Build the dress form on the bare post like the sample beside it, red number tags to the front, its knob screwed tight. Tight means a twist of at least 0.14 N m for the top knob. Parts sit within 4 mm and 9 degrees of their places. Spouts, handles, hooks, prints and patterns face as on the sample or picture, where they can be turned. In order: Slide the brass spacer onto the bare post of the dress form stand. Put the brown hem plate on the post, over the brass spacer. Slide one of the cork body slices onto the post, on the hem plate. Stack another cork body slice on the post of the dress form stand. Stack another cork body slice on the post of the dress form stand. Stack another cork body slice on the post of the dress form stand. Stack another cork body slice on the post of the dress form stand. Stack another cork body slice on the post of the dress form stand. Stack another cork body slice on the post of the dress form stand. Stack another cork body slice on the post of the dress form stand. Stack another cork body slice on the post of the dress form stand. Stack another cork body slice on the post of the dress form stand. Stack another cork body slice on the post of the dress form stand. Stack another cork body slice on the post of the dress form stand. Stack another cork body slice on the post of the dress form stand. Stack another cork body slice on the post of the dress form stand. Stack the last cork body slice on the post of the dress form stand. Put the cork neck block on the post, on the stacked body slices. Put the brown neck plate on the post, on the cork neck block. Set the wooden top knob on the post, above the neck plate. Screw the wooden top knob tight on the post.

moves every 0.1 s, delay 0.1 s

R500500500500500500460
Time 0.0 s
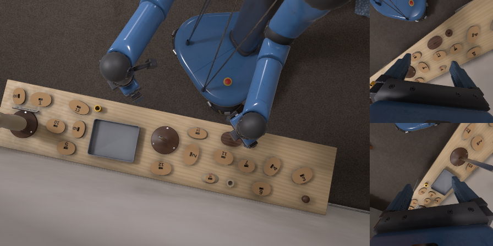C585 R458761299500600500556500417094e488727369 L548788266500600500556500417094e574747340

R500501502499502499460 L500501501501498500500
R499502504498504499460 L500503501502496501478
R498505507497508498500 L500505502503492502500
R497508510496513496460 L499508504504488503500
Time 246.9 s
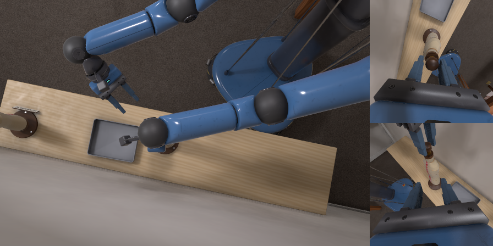C585 R459761283553565445428500430045e500725350 L482766259500600500497500600037e559719278

L500500500500544500500
L500500499500553500500
L500500500500555500500
L500500500500555500500
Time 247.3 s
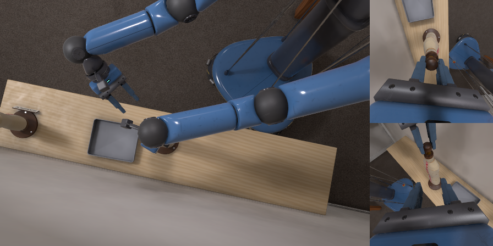C585 R459761283553565445428500430045e500725350 L482766259500600500550500587029e559719278

L501500500500555500500
L501500500500555500500
L501500500500555500500
L501500500500555500500
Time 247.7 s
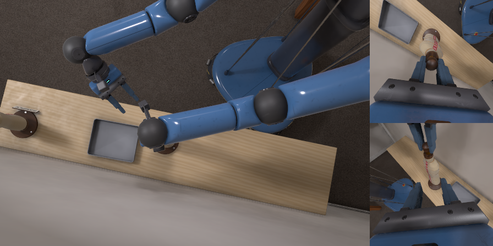C585 R459762283553565445428500430045e500725350 L482766259500600500599500511029e559719278

L501500500500555500500
L502500500500555500500
L502500500500555500500
L502500500500555500500
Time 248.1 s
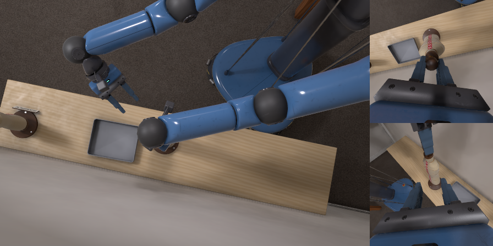C585 R459762283553565445428500430045e500725350 L482766259500600500575500434029e559718278

L502500500500555500500
L502500500500555500500
L502500500500555500500
L502500499500555500500
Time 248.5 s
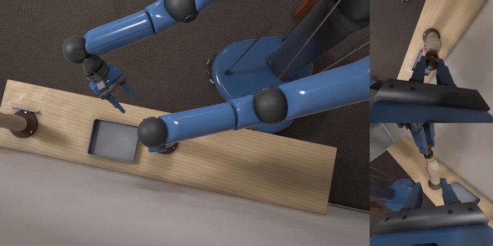C585 R459761283553565445428500430045e500725350 L482766259499600500501500400029e559718278

L502500499500555500500
L502500499500555500500
L502500499499555500500
L502500498499555500500
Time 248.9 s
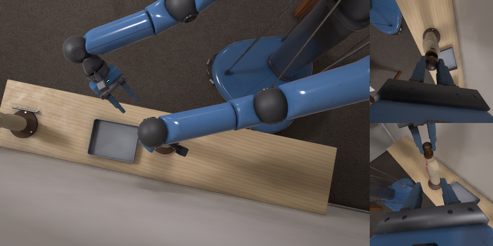C585 R459761283553565445428500430045e500725350 L482766259499600501434500425029e559719278

L502500498499555500500
L502500498499555500500
L502500498499555500500
L501500498500555500500
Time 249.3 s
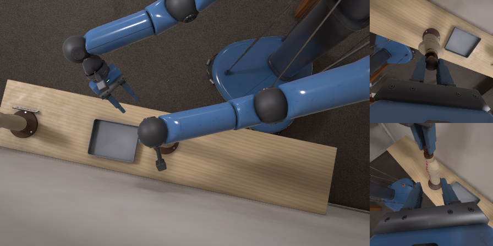C585 R459761284553565445428500430045e500725350 L482766259500600500400500509029e559719278

L501500498500555500500
L501500498500555500500
L501500498499551501500
L501500498499532501500
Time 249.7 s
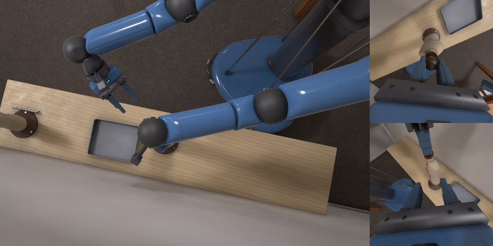C585 R459761283553565445428500430045e500725350 L482766259500600501439500580029e559718278

L501500499500511500500
hold
hold
L501500499500499500510
L501500499500494500509
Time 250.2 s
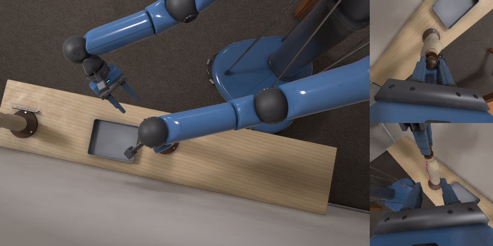C585 R459761283553565445428500430045e500725350 L482766259500600500456500590029e559719278

L501500499500476500500
L501500499500458500500
L500500499500450500500
L500499500500448500500
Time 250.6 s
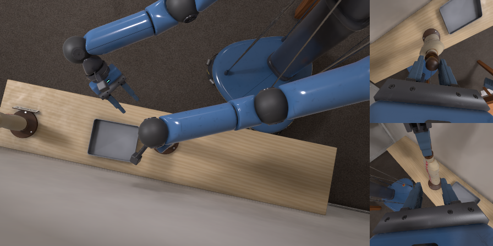C585 R459761283553565445428500430045e500725350 L482766259500600500428500570038e559719278

L500499500500448500500
L500500501500449500500
L500500500500449500500
L500499500500449500500
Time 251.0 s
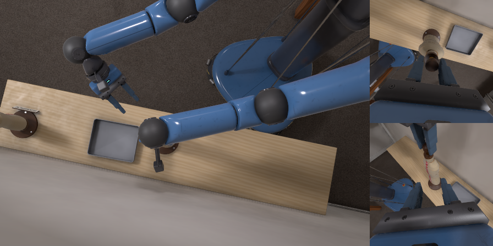C585 R459761283553565445428500430045e500725350 L482766259500600500400500508038e559719278

L500499500500448500500
L500500500500448500500
L501500500501449500500
L501499500501449500500
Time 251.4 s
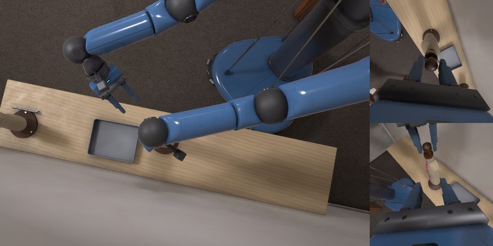C585 R459761283553565445428500430045e500725350 L482766259500600500430500428038e559719278

L500499500500449500500
L500500501500449500500
L500500501500448500500
L500500500500448500500
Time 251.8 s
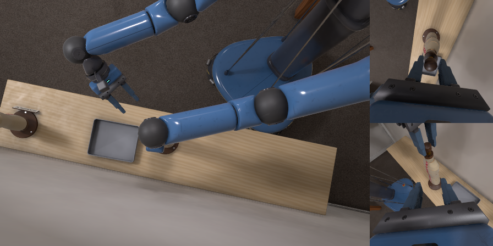C585 R459761283553565445428500430045e500725350 L482766259499600500500500400038e559719278

L500499500500449500500
L501499500501449500500
L501499500501449500500
L501500500500449500500
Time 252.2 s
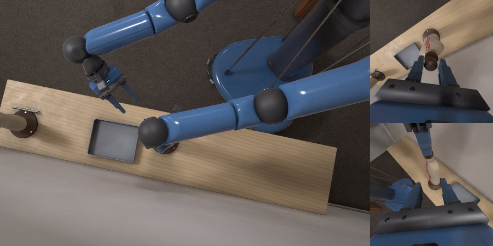C585 R459761283553565445428500430045e500725350 L482766259500600500564500423038e559719278

L500500500500449500500
L500500500500448500500
L500499500500449500500
L500500501500449500500
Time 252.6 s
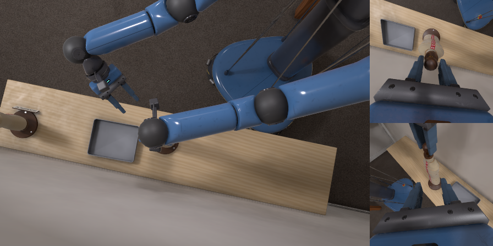C585 R459761283553565445428500430045e500725350 L482766259500600500599500490038e559719278

L500500501500449500500
L501499500500452500463
L501499500500471500500
L500500500500495500500
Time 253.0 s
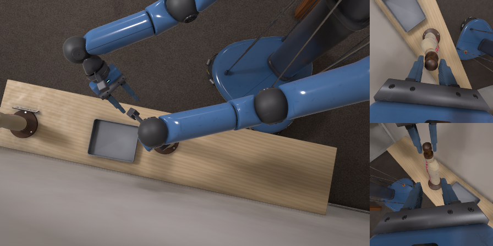C585 R459761283553565445428500430045e500725350 L482766259500600500573500568038e559719278

L500500500500521500500
L500500500500542500500
L501500500500550500500
L501500500500551500500
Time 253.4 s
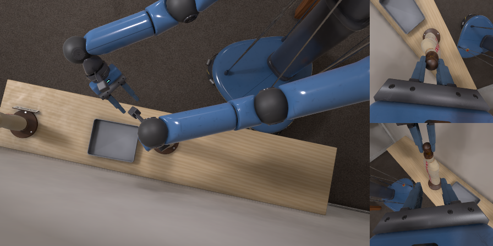C585 R459761283553565445428500430045e500725350 L482766259500600500582500557029e559719278

L501500501500552500500
L501500501500552500500
L501500501500552500500
L502500501500551500500
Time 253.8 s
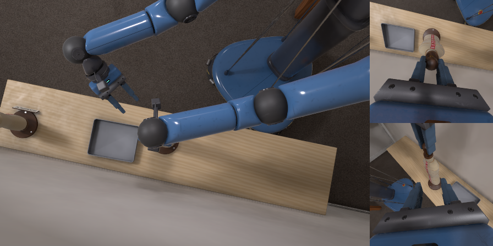C585 R459762283553565445428500430045e500725350 L482766259499600500598501482029e559719278

L502500501500551500500
L502500500500552499500
L502500500500552499500
L503500500500552500500
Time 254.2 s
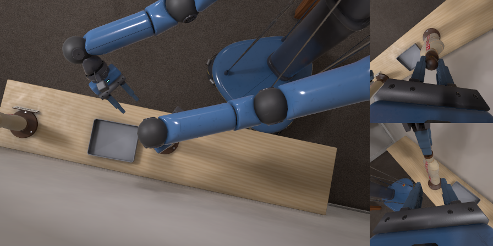C585 R458762283553565445428500430045e500725350 L481766259499600500558500418029e559719278

L503500500500552500500
L503500499500550499500
L503500499499543499500
L503500499499536500500
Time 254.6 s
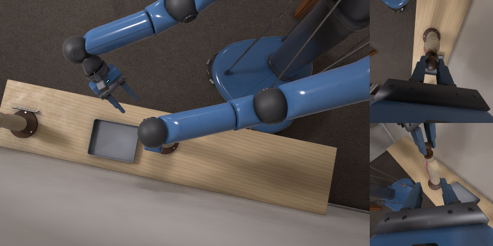C585 R458762283553565445428500430045e500725350 L481766259499600501474500403029e559719278

L502500499500530500500
L501500499500526500500
L501500500500524500500
L500500500500522500500
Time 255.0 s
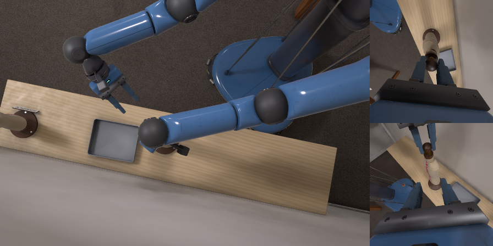C585 R459761283553565445428500430045e500725350 L482766259499600500433500426029e559719278

L500500501500520500500
L500500501500519500500
L500500501500519500500
L501500501500519500500
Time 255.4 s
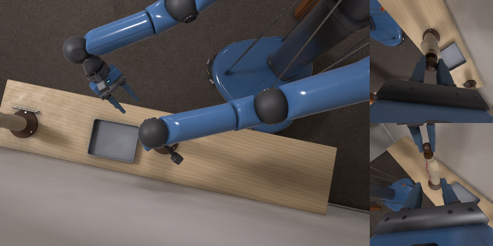C585 R459761283553565445428500430045e500725350 L482766259499600500414500449029e559719278

L501500501500519500500
L501500501500519500500
L501500501500518500500
L501500500500517500500
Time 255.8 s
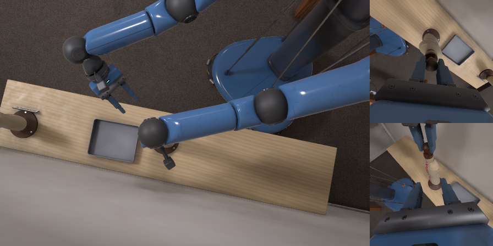C585 R459762283553565445428500430045e500725350 L482766259499600500403499476029e559719278

L501500500500515499500
L501500500500512499500
L501500501500507500500
hold
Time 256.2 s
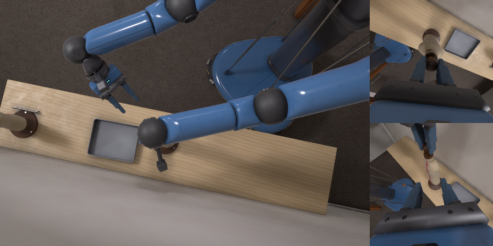C585 R459761283553565445428500430045e500725350 L482766259500600500400500497029e559718278

hold
L501500500500506500500
L501500500500512500500
L501500500500517500500
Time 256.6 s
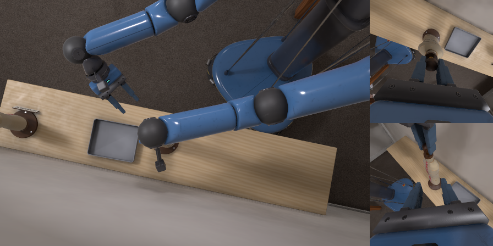C585 R459761283553565445428500430045e500725350 L482766259500600500400500500029e559719278

L502500500500520500500
L502500500500521500500
L502500500500521499500
L502500500500521499500
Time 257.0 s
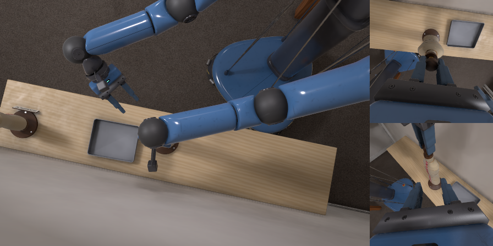C585 R459762283553565445428500430045e500725350 L482766259499600500405499530029e559719278

L502500500500521500500
L502500500500519500500
L502500500500517500500
L501500499500514500500
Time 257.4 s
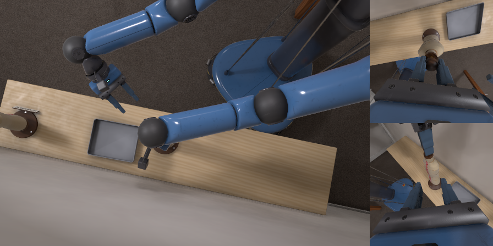C585 R459761283553565445428500430045e500725350 L482766259499600500418499557029e559719278

L501500499500510500500
L501500499500505500500
hold
hold
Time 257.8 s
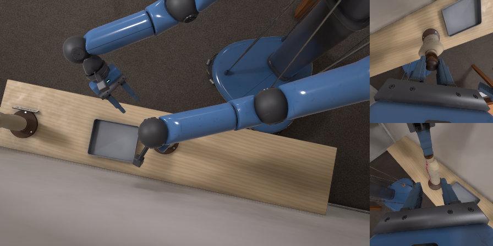C585 R459761283553565445428500430045e500725350 L482766259499600501427499568029e559719278

L502500499499501499524
hold
L502500499500500500500
hold
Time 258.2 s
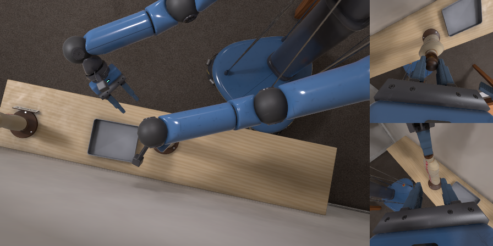C585 R459761283553565445428500430045e500725350 L482766259500600500428500569028e559719278

hold
L500499500
hold
hold
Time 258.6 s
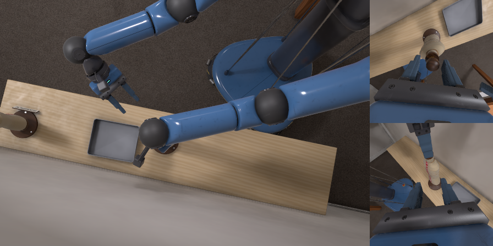C585 R459761283553565445428500430045e500725350 L482766259499600500428499569052e559719278

L500495500
L500487500
L502482502500500501500
L505481505499500503500
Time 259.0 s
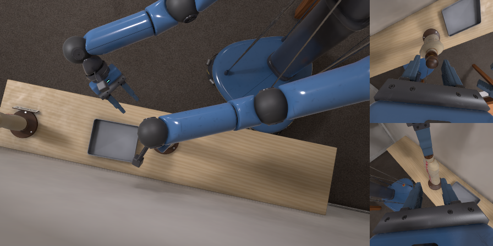C585 R459761283553565445428500430045e500725350 L482763259499600500428499569052e559718278

L510486510498500506500
L515491515498500510500
L523495516498500512500
L530497515497500513500
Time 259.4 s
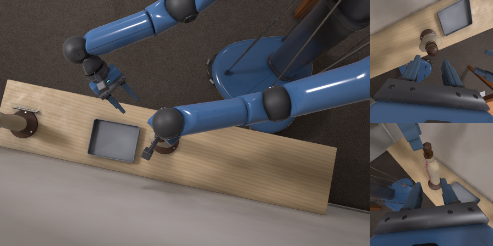C585 R459762283553565445428500430045e500725350 L487757264487599497428493569052e565727281

L537498511497500513500
L542500506498500511500
L538502502499500508500
L528502500499500505500
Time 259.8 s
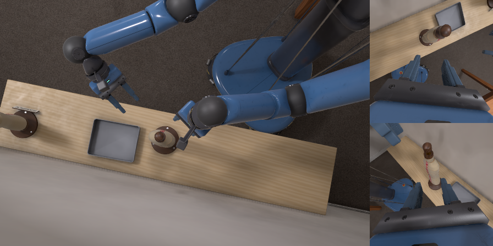C585 R459761283553565445428500430045e500725350 L503756268470595493430483570052e583744286

L517502499
hold
L501501500500500500500
hold
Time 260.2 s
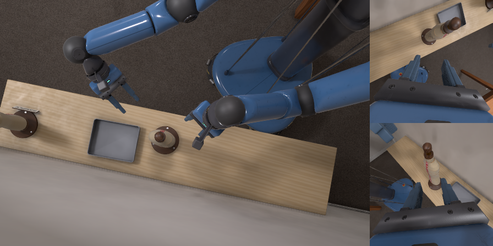C585 R459761283553565445428500430045e500725350 L509757268466594492431481570052e592749287

hold
hold
hold
hold
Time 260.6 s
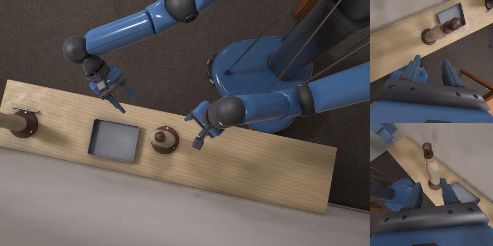C585 R459761283553565445428500430045e500725350 L509757268466594492431481570052e592749287

hold
hold
hold
hold
hold
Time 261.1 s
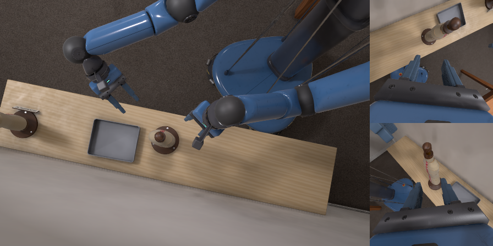C585 R459761283553565445428500430045e500725350 L509757268466594492431481570052e592749287

hold
hold
hold
hold
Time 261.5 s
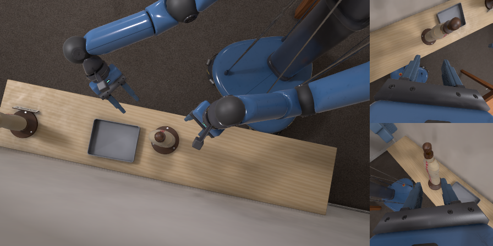C585 R459761283553565445428500430045e500725350 L509757268466594492431481570052e592749287

done
